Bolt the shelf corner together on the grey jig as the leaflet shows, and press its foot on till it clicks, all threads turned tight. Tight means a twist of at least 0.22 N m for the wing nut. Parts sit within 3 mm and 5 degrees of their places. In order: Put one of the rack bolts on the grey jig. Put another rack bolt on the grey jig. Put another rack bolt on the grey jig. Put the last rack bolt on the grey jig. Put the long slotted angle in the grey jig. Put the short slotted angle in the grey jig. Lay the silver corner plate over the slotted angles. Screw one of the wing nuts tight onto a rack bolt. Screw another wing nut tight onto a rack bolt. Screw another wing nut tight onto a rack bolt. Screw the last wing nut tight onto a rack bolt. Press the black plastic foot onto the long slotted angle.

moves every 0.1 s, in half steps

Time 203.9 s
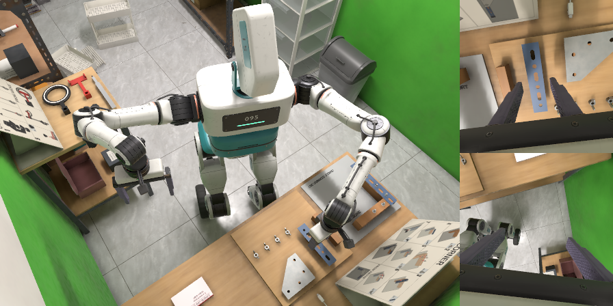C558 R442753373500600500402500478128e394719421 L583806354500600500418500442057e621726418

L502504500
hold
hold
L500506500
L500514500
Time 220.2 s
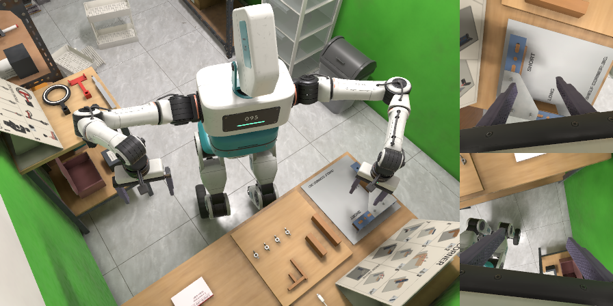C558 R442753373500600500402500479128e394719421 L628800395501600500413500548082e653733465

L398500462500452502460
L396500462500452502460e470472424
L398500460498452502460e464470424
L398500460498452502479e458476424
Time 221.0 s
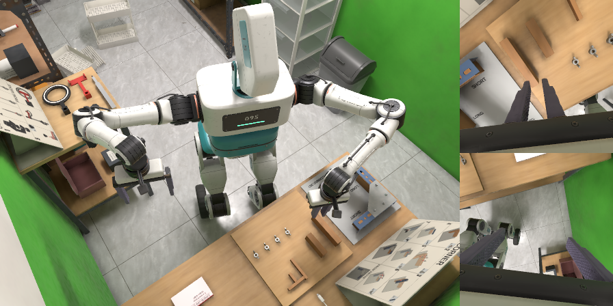C558 R442753373500600500402500479128e394719421 L583801377501600500403501478025e634723431

L400500462500452502500
L410508466500458502500e430492444
L426522472498466502500
L450532480498474502500
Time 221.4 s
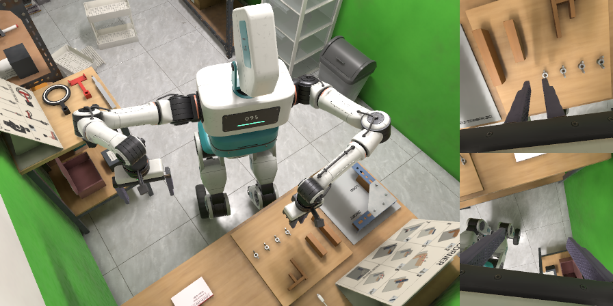C558 R441753373500600500402500479128e394719421 L563803370500600501415501448025e619722418

L472542488498486502500
L488540494498494500500
L496530498
L500516500
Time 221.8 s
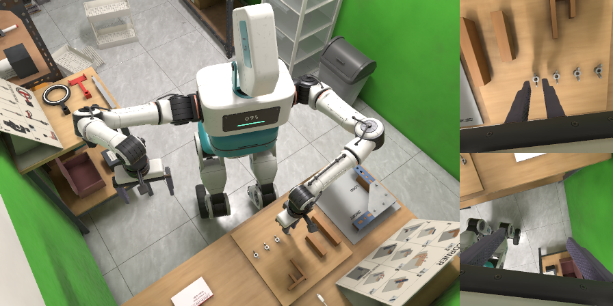C558 R442753373500600500402500479128e394719421 L559811368500600500418500442025e615726415

hold
hold
L502508500
L502516500
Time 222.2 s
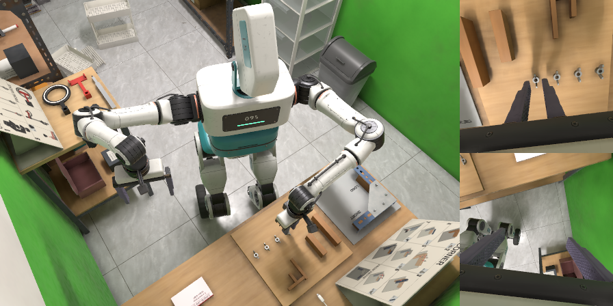C558 R442753373500600500402500479128e394719421 L559812368500600500418500442025e616726415

L502522500
L502526500
L500522500
L500516500500502500476
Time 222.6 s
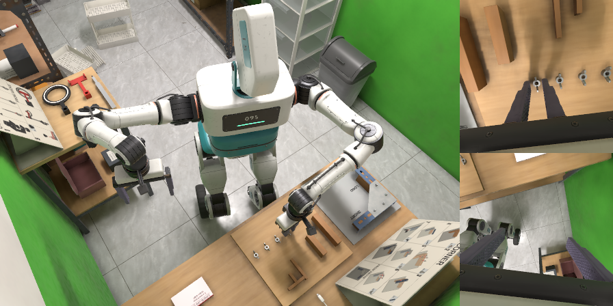C558 R442753373500600500402500479128e394719421 L560817368500600500418500442025e616729414

Le496498498
L500502500500500500500
hold
L500500500
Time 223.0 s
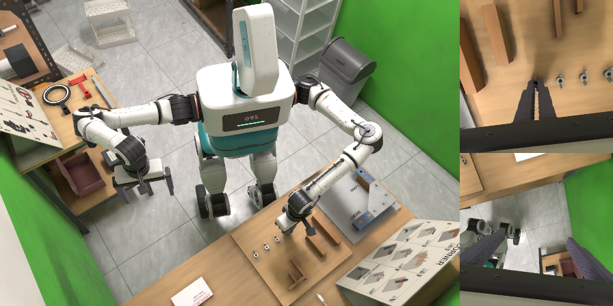C558 R442753373500600500402500479128e394719421 L560818368500600500418500443003e615729414

hold
L500498500
L500492500
L500482500
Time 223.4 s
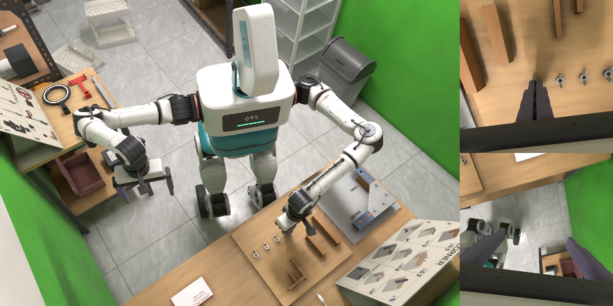C558 R442753373500600500402500479128e394719421 L560817368500600500418500443003e615729414

L500462500
L502442502500498500500
L512432506500492500500
L528432514502484500500e522464526
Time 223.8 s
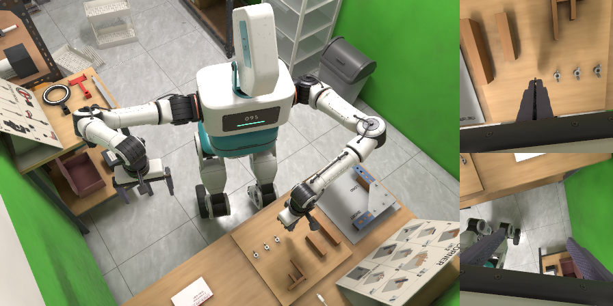C558 R441753373500600500402500479128e394719421 L561806369500600499420500440003e617724416

L552450524502468500500e540468540
L570472534500456500500e556478552
L586488542500446500500e566488562
L596496546502440500500e566496568
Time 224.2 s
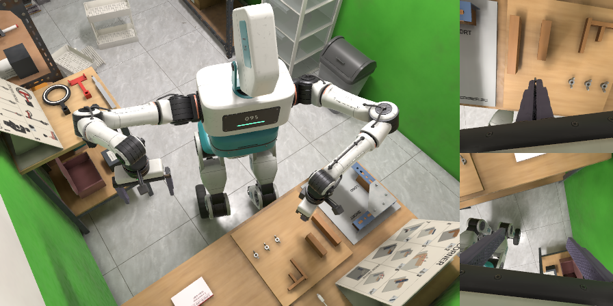C558 R442753373500600500402500479128e394719421 L575799376500600499442499418003e629718428

L598500548502440500500e564502574
L598500548502440500500
L598500548502438498500
L598502548502438498500
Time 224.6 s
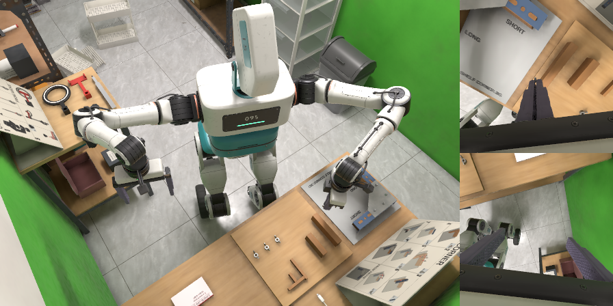C558 R442753373500600500402500479128e394719421 L597798386499600500486500401003e643720446

L596500548502440498500
L598500546500440500500e536522584
L598500546502440500500
L598500548502440498500
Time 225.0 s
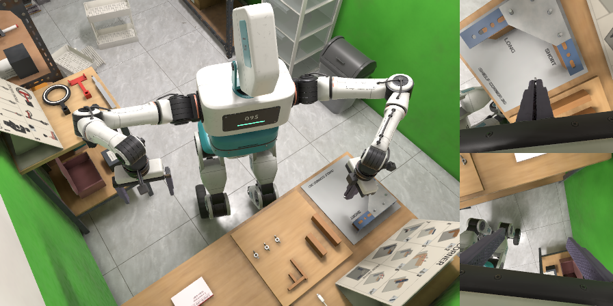C558 R442753373500600500402500478128e394719421 L618798397499600500532500405003e651726465

L598500548502438498500
L598500546500440498500
L594504544500442498500
L586506540502448498500
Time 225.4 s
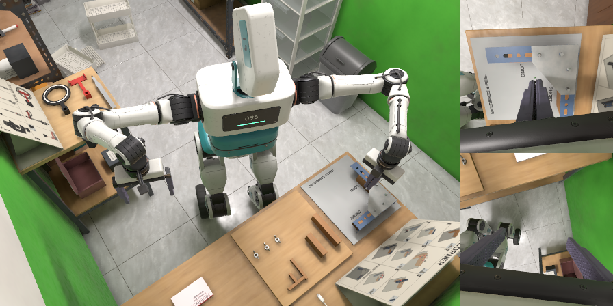C558 R442753373500600500402500479128e394719421 L639799407499600499571500429003e654736482

L566512530502460498500
L546518520502472498500
L524516512500484498500
L510512504
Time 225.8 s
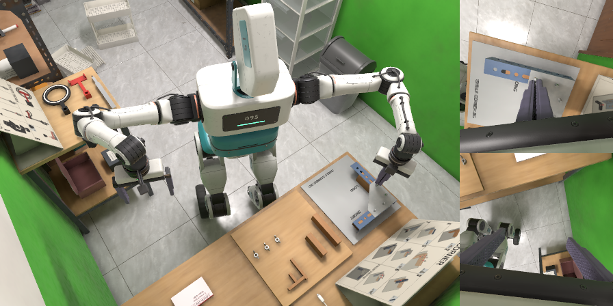C558 R442753373500600500402500479128e394719421 L650802413500600500585500448003e654741487

L502508500
hold
hold
hold
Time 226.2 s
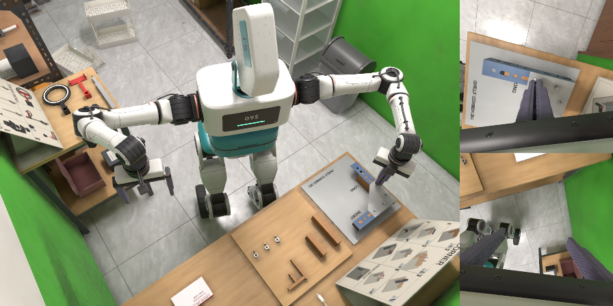C558 R442753373500600500402500479128e394719421 L650803413500600500585500448003e654741488

L498500500500476500500
L498502500500456500500
L498506500500468500500
L500508498
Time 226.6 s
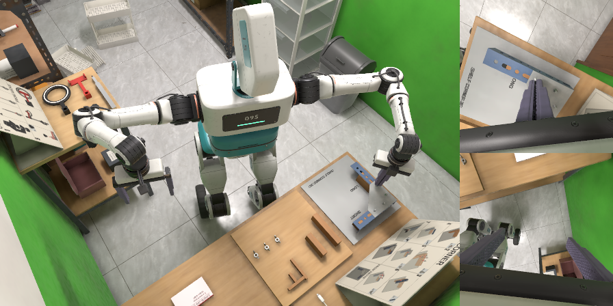C558 R442753373500600500402500479128e394719421 L650804413500600500594500467003e654741488

L500510500
L500510500500508500500
L500508500500548500500
L500504500500588500500
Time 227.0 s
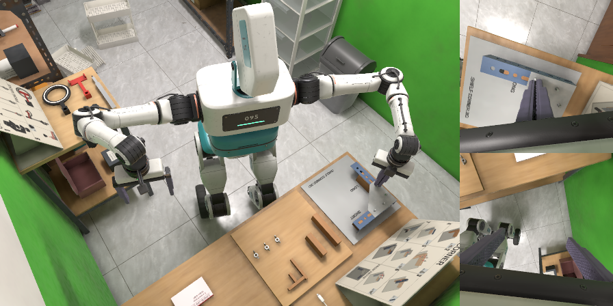C558 R441753373500600500402500478128e394719421 L650805413500600500584500445003e654741488

L500504500500606500500
L500504500500612500500
L500504500500612500500
L500504500500612500500
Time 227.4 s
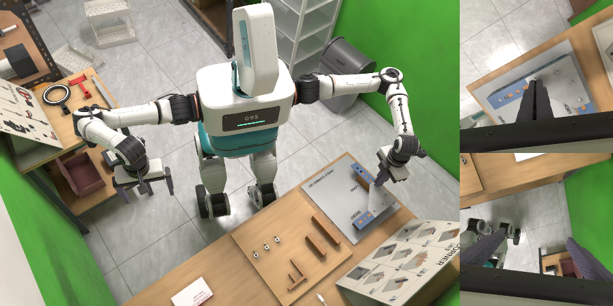C558 R441753373500600500402500479128e394719421 L650805413500600500516500401003e654741488

L500504500500612500500
L500504500500612500500
L500504500500610500500
L500504500500610500500
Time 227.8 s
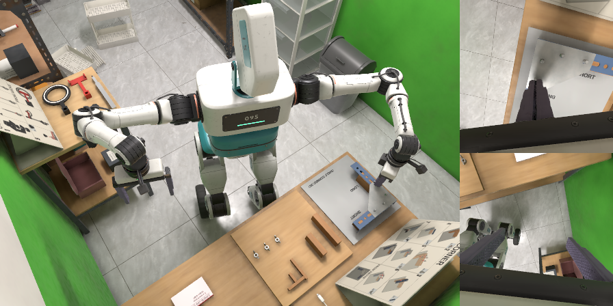C558 R441753373500600500402500479128e394719421 L650805413500600500438500422003e654742488

L500504500502612500500
L500504500502612500500
L500504500500612500500
L500504500500612500500
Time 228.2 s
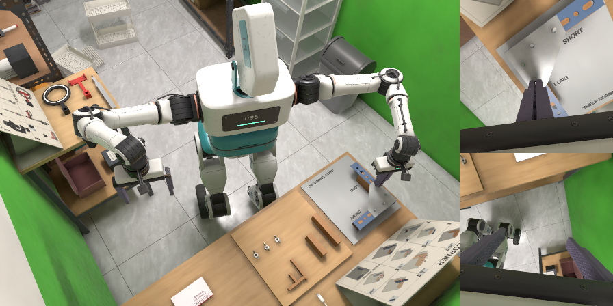C558 R441753373500600500402500479128e394719421 L650805413500600500400500494003e654742487

L500504500500612500500
L500504500500612500500
L500504500500612500500e498498500
L500504500500612500500
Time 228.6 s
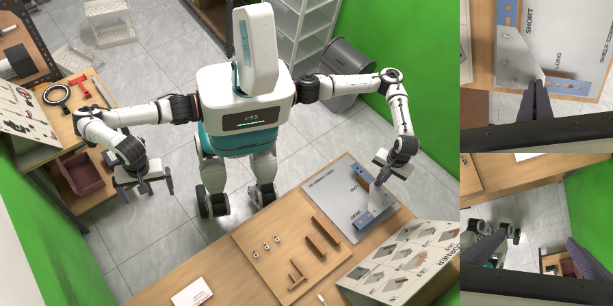C558 R441753373500600500402500478128e394719421 L650806413500600500429500570003e654742487

L500504500500612500500
L500504500500610500500
L500504500500610500500
L500504500500612500500
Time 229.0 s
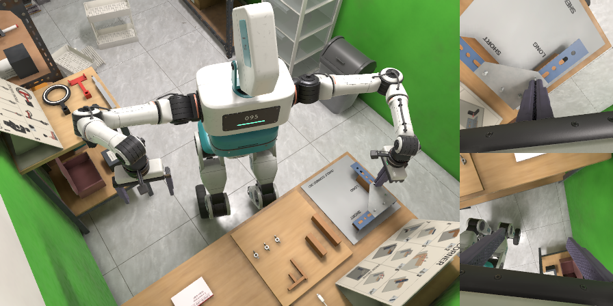C558 R441753373500600500402500479128e394719421 L650806413500600500504500600003e654742487

L500504500500612500500
L500504500500612500500
L500504500500612502500e498500500
L500504500500612502500
